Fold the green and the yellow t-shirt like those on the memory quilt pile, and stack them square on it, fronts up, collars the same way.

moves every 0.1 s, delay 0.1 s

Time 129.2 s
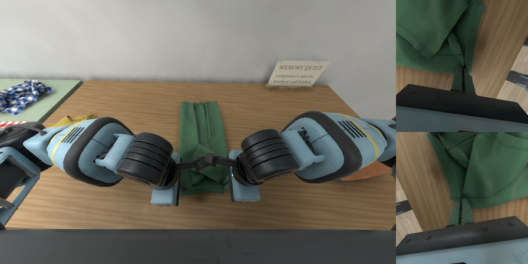C551 R521605280486599505501495600004e605555286 L486606279514599505499505400003e404565290 E500552

hold
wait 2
R500498501499499500500 L500498501499499500500
R500493501498498500500 L500493502499498499500
R500486503498499501500 L499486504498499498500
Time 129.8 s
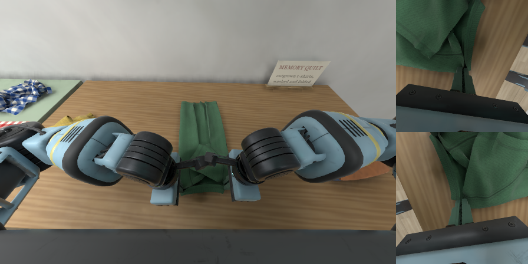C551 R521604280486599504500496600003e606554286 L486605279514599504501504400003e403564289 E500552

R500481504498499502500 L499481504498500498500
R500479506497499502500 L500479506498500498500
R500479509497500502500 L500479509497500498500
R500480512497500502500 L500480512497500498500
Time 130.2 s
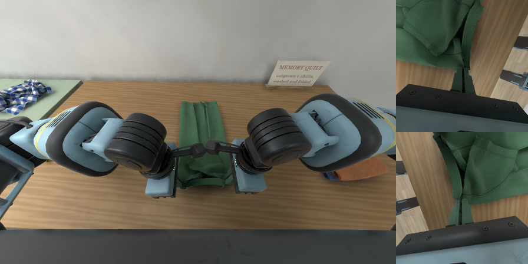C551 R521595283483599500499500600003e607550286 L485596282518598501501501400003e401560290 E500552

R499481514497500502500 L500480514497500499500
R499482516497500502500 L499481515497500499500
R500482518497500501500 L500482518497500498500
R500483519497500501500 L500484520497500498500
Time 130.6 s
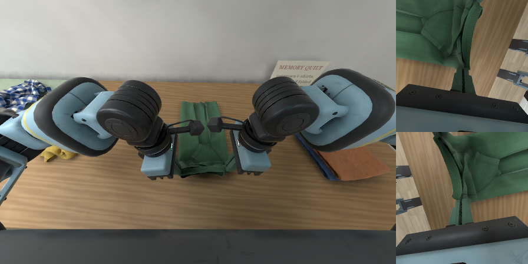C551 R521587290480598496499504600003e608546286 L485588289520598496501496400003e401556291 E500552

R499485521497500502500 L499484521497501498500
R499486523497500502500 L499485523498501498500
R499487525498499501500e494492504 L500486525498500499500
R499488526498499501500e494492504 L500488526497500499500
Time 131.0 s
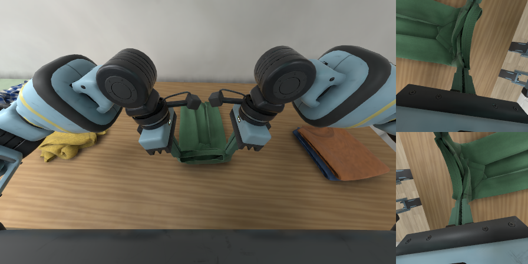C551 R520580300478597491498508600003e606543287 L485581299522597492500492400003e401553291 E500552

R500489528497500501500 L499489527497500499500
R500491528497500501500 L499490528498500499500
R499492528498500501500 L500492529498500499500
R499494524498500500500 L500494524498500500500
